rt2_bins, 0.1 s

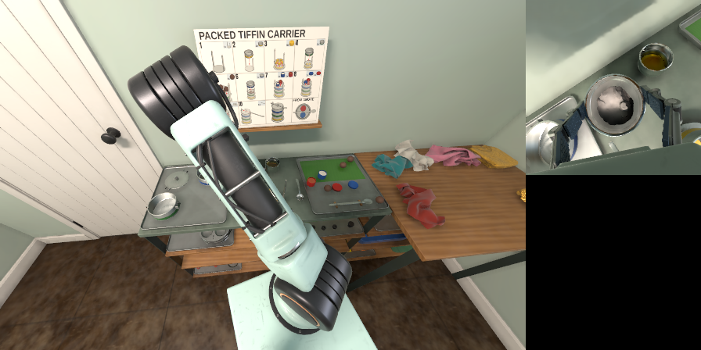R 599 -21 80, 44 -30 -84, -56 -83 0, 111. Base. Head -20 48. Camera -5 108 688, 63 -23 -74, -34 -94 0

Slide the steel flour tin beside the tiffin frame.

0 119 124 129 128 128 128 64 128 128 128 128 128
